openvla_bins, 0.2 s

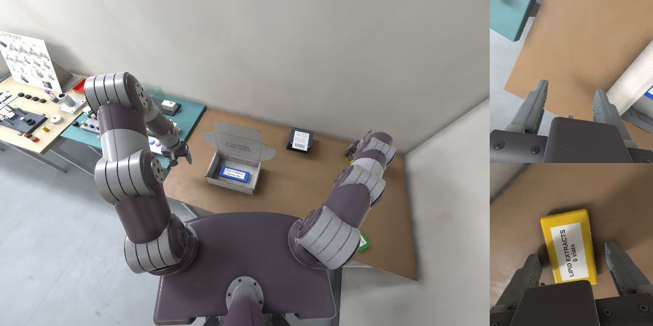R 587 -27 976, 17 34 92, 69 63 -36, 85. L -288 -9 836, 0 49 87, 100 -6 4, 60. Base. Camera 853, 0 -49 -87

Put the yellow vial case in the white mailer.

128 128 128 128 128 128 134 128 128 128 128 128 128 164 128 128 128
